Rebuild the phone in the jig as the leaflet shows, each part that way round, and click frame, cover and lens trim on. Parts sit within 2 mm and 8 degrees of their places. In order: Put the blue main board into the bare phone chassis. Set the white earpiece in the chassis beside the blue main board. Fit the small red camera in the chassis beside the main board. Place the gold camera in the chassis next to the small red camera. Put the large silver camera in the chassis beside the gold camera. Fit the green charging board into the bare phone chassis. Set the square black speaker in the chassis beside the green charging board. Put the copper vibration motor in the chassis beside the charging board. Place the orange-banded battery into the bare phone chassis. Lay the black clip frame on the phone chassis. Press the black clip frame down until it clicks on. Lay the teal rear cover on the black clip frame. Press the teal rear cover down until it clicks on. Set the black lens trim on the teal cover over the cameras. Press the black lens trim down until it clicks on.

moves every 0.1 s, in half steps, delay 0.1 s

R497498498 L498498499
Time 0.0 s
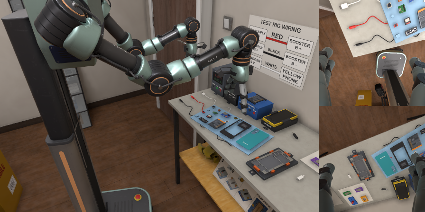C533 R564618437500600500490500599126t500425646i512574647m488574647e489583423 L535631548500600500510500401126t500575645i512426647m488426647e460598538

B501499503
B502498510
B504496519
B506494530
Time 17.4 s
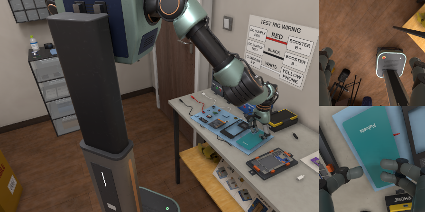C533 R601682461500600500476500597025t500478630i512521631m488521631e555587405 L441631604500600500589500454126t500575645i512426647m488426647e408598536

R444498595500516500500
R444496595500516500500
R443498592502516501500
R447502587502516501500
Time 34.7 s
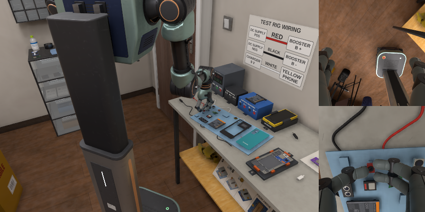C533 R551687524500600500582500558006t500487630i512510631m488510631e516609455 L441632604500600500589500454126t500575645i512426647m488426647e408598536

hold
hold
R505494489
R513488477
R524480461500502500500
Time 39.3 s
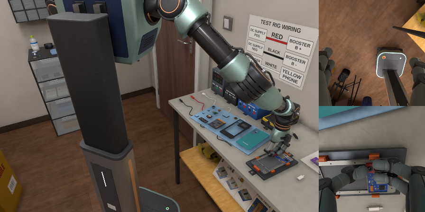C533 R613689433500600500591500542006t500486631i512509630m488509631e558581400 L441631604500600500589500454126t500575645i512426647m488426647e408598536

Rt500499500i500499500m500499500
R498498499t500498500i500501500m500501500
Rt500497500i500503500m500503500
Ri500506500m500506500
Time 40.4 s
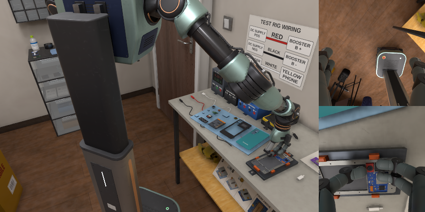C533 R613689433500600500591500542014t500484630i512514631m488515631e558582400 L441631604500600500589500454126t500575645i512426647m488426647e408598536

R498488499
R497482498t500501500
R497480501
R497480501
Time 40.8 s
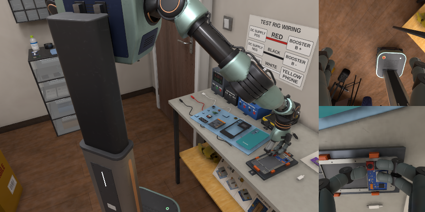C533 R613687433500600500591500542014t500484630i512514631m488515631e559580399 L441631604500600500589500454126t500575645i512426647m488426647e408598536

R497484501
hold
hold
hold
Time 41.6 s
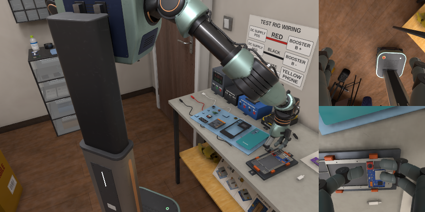C533 R612683435500600500591500542026t500478630i512521631m488521631e560577397 L441631604500600500589500454126t500575645i512426647m488426647e408598536

R478490572500504500500
R474494586500506500500
R469498593500506500500
R469498597500506500500
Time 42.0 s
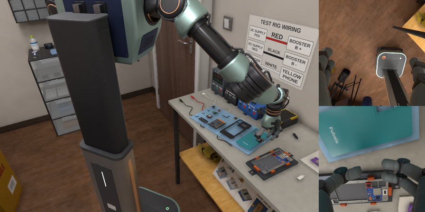C533 R608682451500600500592500538029t500476630i512522631m488522631e559582401 L441631604500600500589500454126t500575645i512426647m488426647e408598536

R469496600500506500500
R468496601500506500500
R468498601501506498500
R468498599501506498500
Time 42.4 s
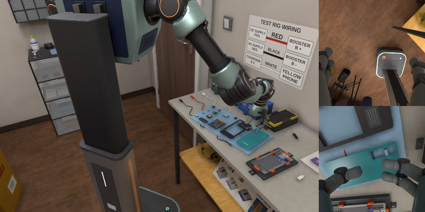C533 R602682471500600500594500534029t500476630i512522631m488522631e554592414 L441631604500600500589500454126t500575645i512426647m488426647e408598536

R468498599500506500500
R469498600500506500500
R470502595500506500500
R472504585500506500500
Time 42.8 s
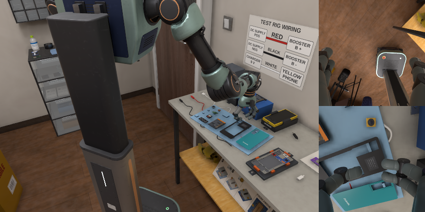C533 R596682492500600500595500530029t500476630i512522631m488522631e548600431 L441631604500600500589500454126t500575645i512426647m488426647e408598536

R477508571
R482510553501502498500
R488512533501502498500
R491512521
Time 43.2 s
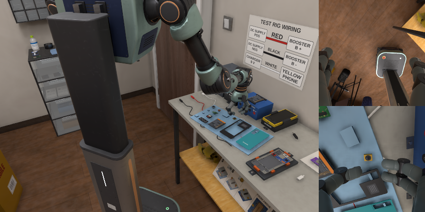C533 R592684505500600500596500528029t500476630i512522631m488522631e545602445 L441632604500600500589500454126t500575645i512426647m488426647e408598536

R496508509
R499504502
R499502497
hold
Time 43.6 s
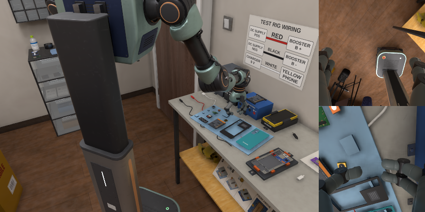C533 R592686508500600500596500527029t500476630i512522631m488522631e544602449 L441632604500600500589500454126t500575645i512426647m488426647e408598536

hold
hold
R498492496500496500500t500501500i500499500m500499500
R495488497500488500500
R493484496500478500500
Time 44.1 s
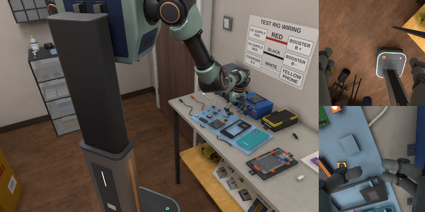C533 R591686508500600500596500528028t500477630i512522631m488522631e544602449 L441632604500600500589500454126t500575645i512426647m488426647e408598536

R489482495500468500500
R486486493500458500500
R481492492500450500500
R481498492500444500500
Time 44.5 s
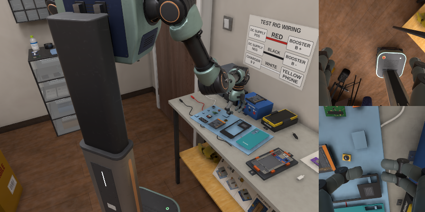C533 R589683507500600500585500552027t500477630i512522631m488522631e543603446 L441631604500600500589500454126t500575645i512426647m488426647e408598536

R480498494500440500500
R479498491500438500500
R479498491500440500500
R479498491500440500500
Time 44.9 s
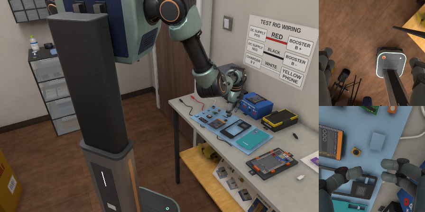C533 R585683506500600500557499582027t500477630i512522631m488522631e541604443 L441632604500600500589500454126t500575645i512426647m488426647e408598536

R479498491500438500500
R481498492500438500500
R481500492500440500500
R481500492500442500500
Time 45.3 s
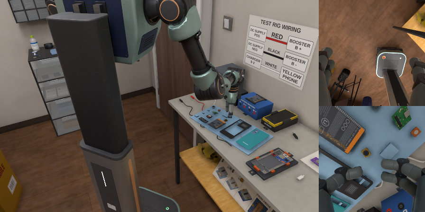C533 R581683504500600500516500599027t500477630i512522631m488522631e538605440 L441631604500600500589500454126t500575645i512426647m488426647e408598536

R481502492500448500500
R484506494500456500500
R488508497500466500500
R492508497500478500500
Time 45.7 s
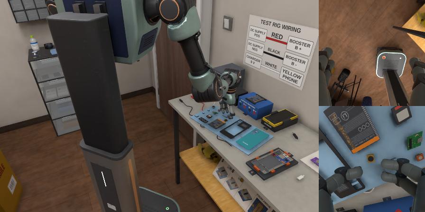C533 R578684504500600500481500598027t500477630i512522631m488522631e536606438 L441631604500600500589500454126t500575645i512426647m488426647e408598536

R495508497500486500500
R498506496
R499504497500498500500
hold
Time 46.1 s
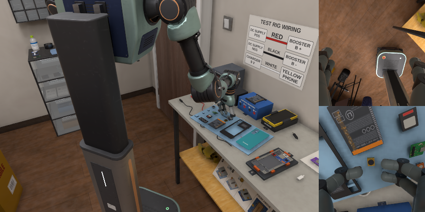C533 R577686503500600500473500596027t500477630i512522631m488522631e535606439 L441632604500600500589500454126t500575645i512426647m488426647e408598536

hold
hold
R498512499t500505500i500495500m500495500
R498526499
R498526499i500495500m500495500
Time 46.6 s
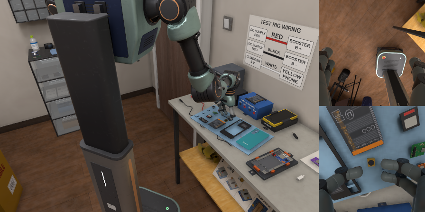C533 R577687503500600500473500596025t500478630i512521631m488521631e535606439 L441631604500600500589500454126t500575645i512426647m488426647e408598536

R500516500t500503500i500495500m500495500
R498508499i500495500m500495500
Rt500503500i500495500m500495500
Rt500504500i500495500m500495500
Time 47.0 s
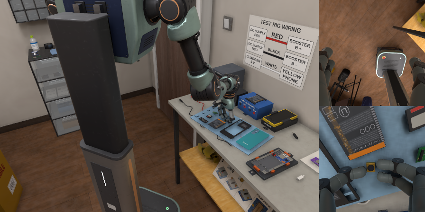C533 R578691503500600500473500596014t500483630i512514631m488514631e535606441 L441632604500600500589500454126t500575645i512426647m488426647e408598536

Rt500504500i500495500m500495500
Rt500504500i500495500m500495500
Rt500504500i500495500m500495500
Rt500505500i500496500m500496500
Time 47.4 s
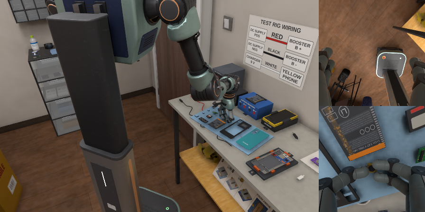C533 R577691503500600500473500596004t500487630i512508631m488508631e535606441 L441631604500600500589500454126t500575645i512426647m488426647e408598536

Rt500505500
Rt500505500
Rt500501498i500498499m500498499
Rt500502497i500497498m500497498
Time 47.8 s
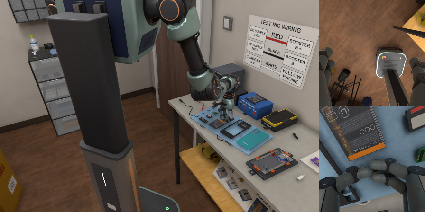C533 R577691503500600500473500596000t500493630i512505631m488505631e535606441 L441632604500600500589500454126t500575645i512426647m488426647e408598536

hold
R499494497
R499490497t500501500i500499500m500499500
R498484499
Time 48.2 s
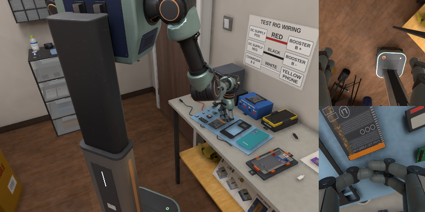C533 R578691503500600500473500596000t500494628i512503630m488503630e535606441 L441632604500600500589500454126t500575645i512426647m488426647e408598536

R498480499
R498478499
R499482497
hold
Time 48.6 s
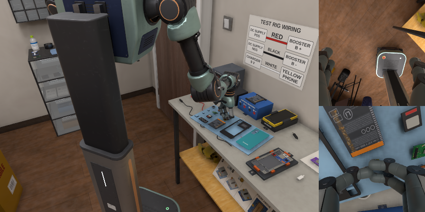C533 R577687503500600500473500596000t500493629i512503630m488503630e535606439 L441631604500600500589500454126t500575645i512426647m488426647e408598536

hold
R500496500
hold
hold
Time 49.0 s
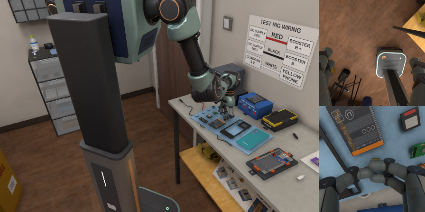C533 R577687503500600500473500596000t500493629i512503630m488503630e535606439 L441632604500600500589500454126t500575645i512426647m488426647e408598536

R498496499t500497500i500504500m500504500
R498494499t500489502i500512501m500512501
Rt500485502i500517501m500517501
Rt500487501i500514500m500514500
Rt500493500
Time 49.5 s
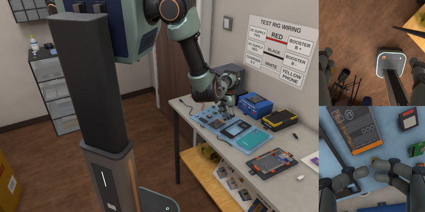C533 R577686503500600500473500596012t500484630i512513631m488513631e535606439 L441631604500600500589500454126t500575645i512426647m488426647e408598536

Rt500498499
hold
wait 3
R499498497500506500500
R499496497500514500500
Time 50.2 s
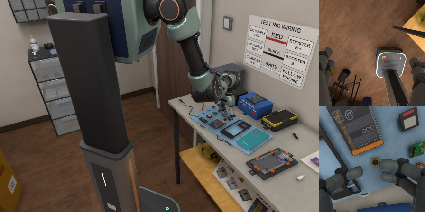C533 R577686503500600500473500596026t500478630i512521630m488521631e535606439 L441631604500600500589500454126t500575645i512426647m488426647e408598536

R498496499500524500500
R498496499500536500500
R498496499500546500500
R500496500500554500500
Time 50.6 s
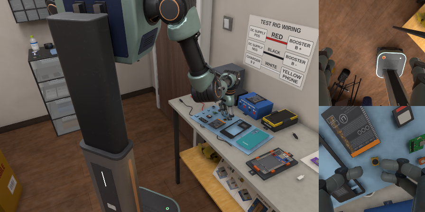C533 R577686503500600500489500599026t500478630i512521630m488521631e535606439 L441631604500600500589500454126t500575645i512426647m488426647e408598536

R500498500500560500500
R497498501500564500500
R497498501500564500500
R498498499500566500500
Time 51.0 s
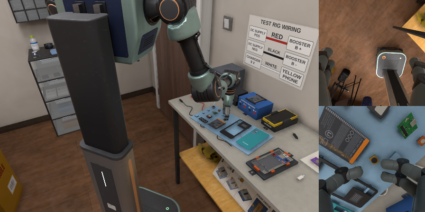C533 R577686504500600500530500595026t500478630i512521630m488521631e535606439 L441632604500600500589500454126t500575645i512426647m488426647e408598536

R498498499500568500500
R498498499500568500500
R498498499500566500500
R500498500500566500500
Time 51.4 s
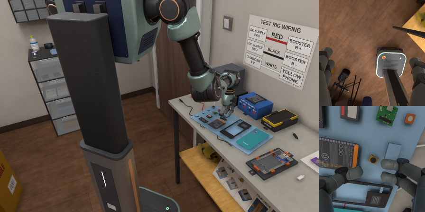C533 R577685504500600500570500571026t500478630i512521630m488521631e535606439 L441631604500600500589500454126t500575645i512426647m488426647e408598536

R499498502500566500500
R497498501501566498500
R498498499501566498500
R498498499500566500500
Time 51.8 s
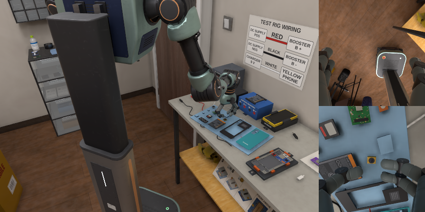C533 R577685504500600500595500531026t500478630i512521630m488521631e535606440 L441632604500600500589500454126t500575645i512426647m488426647e408598536

R498498499500568500500
R498498499500566500500
R498498499500566500500
R497498501502566501500
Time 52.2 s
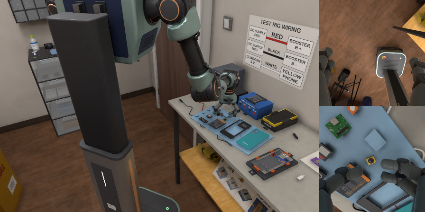C533 R577686504500600500599500484026t500478630i512521630m488521631e535606440 L441631604500600500589500454126t500575645i512426647m488426647e408598536

R497498501500566500500
R498498499500566500500
R500498500500566500500
R498498499501564498500
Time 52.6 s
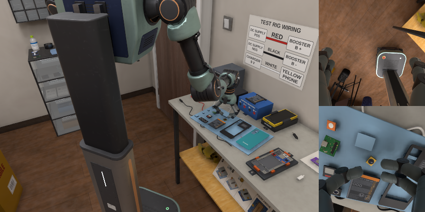C533 R577685505500600500580500441026t500478630i512521630m488521631e535606440 L441631604500600500589500454126t500575645i512426647m488426647e408598536

R498498499501562498500
R498500499500556500500
R500500500500548500500
R500500500500538500500
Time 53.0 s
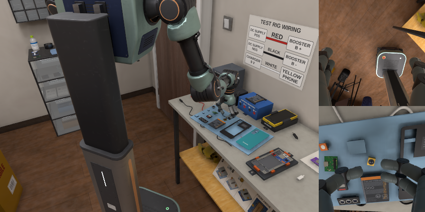C533 R577686505500600500548500412026t500478630i512521630m488521631e535606440 L441631604500600500589500454126t500575645i512426647m488426647e408598536

R498500499500524500500
R498500499500514500500
hold
hold
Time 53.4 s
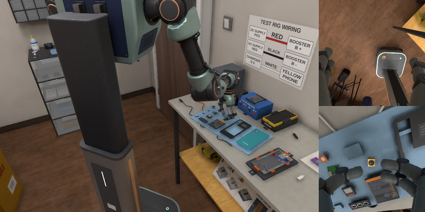C533 R577686505500600500530500404026t500478630i512521630m488521631e535606440 L441632604500600500589500454126t500575645i512426647m488426647e408598536

hold
R498512499500502500500t500507500i500495500m500495500
R498524499
R497526498500502500500i500495500m500495500
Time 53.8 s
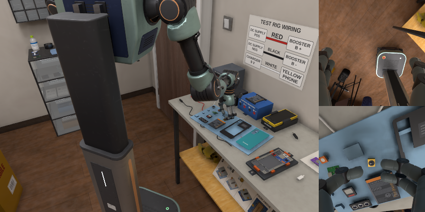C533 R577687505500600500528500404024t500479630i512520630m488520631e535606441 L441631604500600500589500454126t500575645i512426647m488426647e408598536

R499516497t500503500i500495500m500495500
R499506497i500495500m500495500
Rt500502499i500495500m500495500
Rt500503499i500495500m500495500
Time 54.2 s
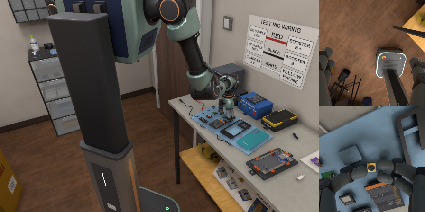C533 R577691505500600500527500404012t500485630i512514630m488514631e534606443 L441632604500600500589500454126t500575645i512426647m488426647e408598536

R500498500t500504500i500495500m500495500
Rt500504500i500495500m500495500
Rt500504500i500495500m500495500
Rt500504500i500496500m500496500
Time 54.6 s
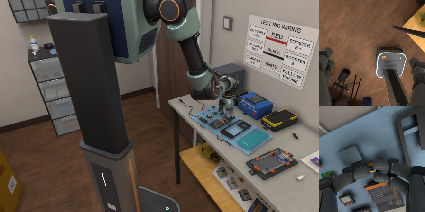C533 R577691505500600500527500404002t500489630i512508630m488508631e534606443 L441631604500600500589500454126t500575645i512426647m488426647e408598536

Rt500504500
Rt500500499i500499500
Rt500502499i500498499m500497499
Rt500502498i500497498m500497498
Ri500497499
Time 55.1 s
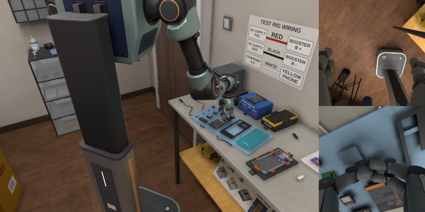C533 R577691505500600500527500404000t500493629i512504630m488503630e534606443 L441631604500600500589500454126t500575645i512426647m488426647e408598536

R499496497t500501500i500499500m500499500
R499490497
R499484497
R498480499m500499499
R498480499t500501499
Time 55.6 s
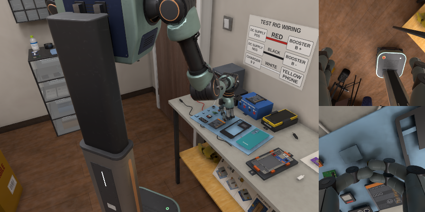C533 R577690505500600500527500404000t500493629i512503630m488503631e534606442 L441632604500600500589500454126t500575645i512426647m488426647e408598536

R498482499
R499488497
hold
hold
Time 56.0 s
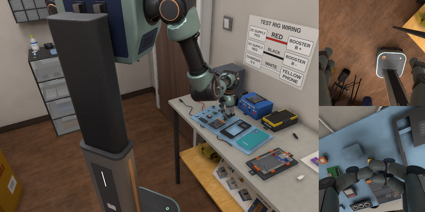C533 R577686505500600500527500404000t500493629i512503630m488503630e535606441 L441632604500600500589500454126t500575645i512426647m488426647e408598536

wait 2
R498496499
R498494499t500497500i500504500m500504500
Rt500489502i500512501m500512501
Rt500485502i500517501m500517501
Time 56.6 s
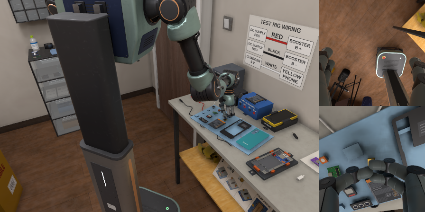C533 R577686505500600500527500404000t500492629i512504630m488504630e535606440 L441631604500600500589500454126t500575645i512426647m488426647e408598536

Rt500488501i500514500m500515500
Rm500509500
hold
Rt500499499
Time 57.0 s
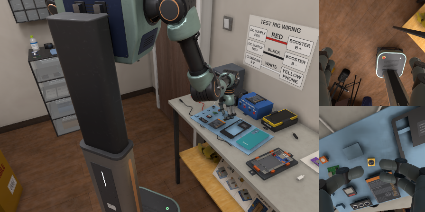C533 R577686505500600500527500404025t500478630i512520631m488520631e535606440 L441631604500600500589500454126t500575645i512426647m488426647e408598536

Ri500501500
hold
R498502499t500506500i500496500m500496500
R498514499i500495500m500495500
R498524499i500495500m500495500
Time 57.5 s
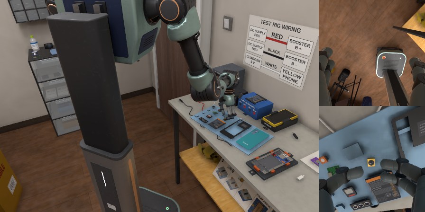C533 R577686505500600500527500404022t500480629i512520630m488520631e535606440 L441631604500600500589500454126t500575645i512426647m488426647e408598536

R498524499t500503500i500495500m500495500
R501518498i500495500m500495500
R501508498t500502500i500495500m500495500
Rt500503500i500495500m500495500
